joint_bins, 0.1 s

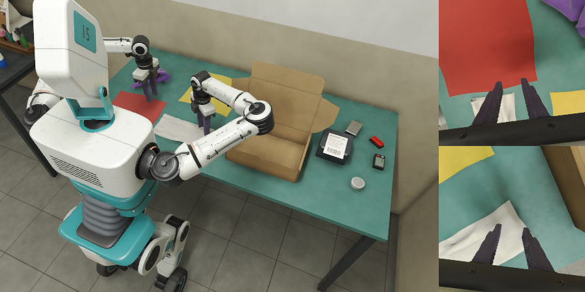R joints 109 41 -107 110 -79 81 -76, 424 -166 52, 0 0 -100, -61 -80 0, 43. L joints 106 29 -100 93 104 -87 -27, 477 119 89, 0 0 -100, 100 1 0, 39. Torso joints 258. Base. Camera -360 -579 1018, 58 25 -77, 40 -91 1

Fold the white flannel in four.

127 129 129 129 127 129 114 86 128 130 129 124 128 126 122 77 128 128 128 128
